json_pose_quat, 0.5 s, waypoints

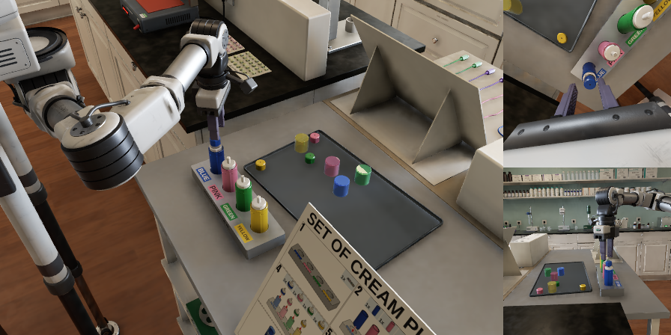R 548 -114 1017, 0 0 -100, -64 -77 0, 38. Base. Camera 226 -892 1654, 34 66 -67, 87 -49 -3
{"arm": {"position": [0.548, -0.114, 1.017], "rotation": [0.001, -0.940, 0.341, 0.002], "gripper": 0.038}, "base": [0.000, 0.000, 0.000]}

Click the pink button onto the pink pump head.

{"arm": {"position": [0.647, -0.115, 1.022], "rotation": [0.003, -0.942, 0.337, 0.003], "gripper": 0.046}}
